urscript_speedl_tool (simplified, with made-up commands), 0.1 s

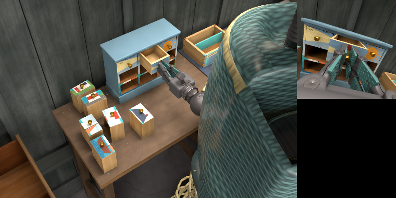R 63 882 931, -58 -1 82, 82 0 58, 9. Camera 1899, 0 75 66, 100 0 0

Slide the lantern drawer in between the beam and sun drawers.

speedl(in_tool([0.003, 0.000, 0.092, 0.00, 0.00, 0.00]), a=5)
rq_move(255)
